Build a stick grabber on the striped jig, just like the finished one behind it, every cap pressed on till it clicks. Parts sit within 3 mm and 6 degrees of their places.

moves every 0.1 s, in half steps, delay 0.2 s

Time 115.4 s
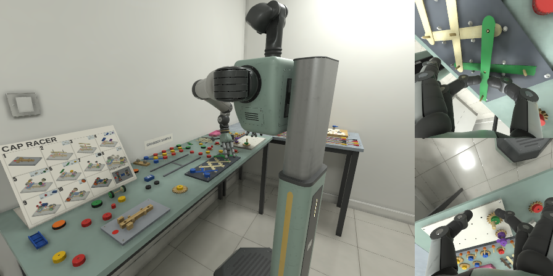C516 R592589582500600500422500438041t500469645i523602629m500528646r477602629e660503564 L532611534509595470490531595009t500515629i523417643m500488631r477409639e493508497

L499500497
L499502497
L501504498
L501504496
hold
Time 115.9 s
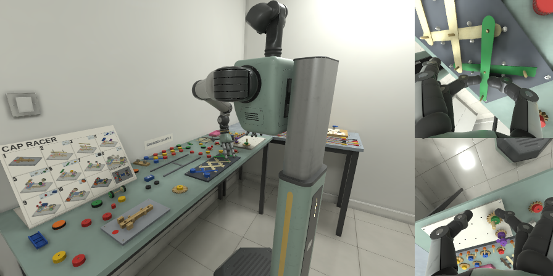C516 R592589582500600500422500438041t500469645i523602629m500528646r477602629e660503564 L531612534509595470490531595009t500515629i523417643m500488631r477409639e493508497

hold
hold
L499498497504500501500t500499500m500504498
L499500497508500500500t500500499m500501500
L499500496515500500500t500501500m500499500
L499498496520500502500
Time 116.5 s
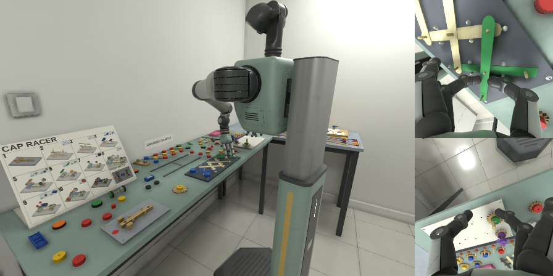C516 R592589582500600500422500438041t500469645i523602629m500528646r477602629e660503564 L531612534508596472490529595009t500515629i523417643m500488632r477409639e491508497

L499498496520500502500t500502500m500499499
L501498496518500501500t500502500m500498499
L501498496512500502500t500505500i500499499m500495500r500499499
Lt500506500i500490494m500493500r500494495
L501498498t500504500i500485491r500493494
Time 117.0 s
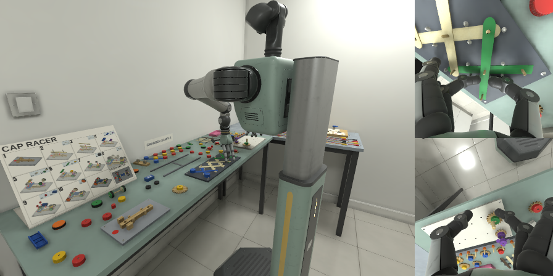C516 R592589582500600500422500438041t500469645i523602629m500528646r477602629e660503564 L531612534507599488490513599013t500517629i523417643m500486631r477409639e482507493

Li500485490r500491493
R499496497 L501496498i500490492r500493494
R489492501 L501486498i500494495r500495496
R477486507500498500500 L499470496
R447488521e446466538 L490446486i500498498r500498498
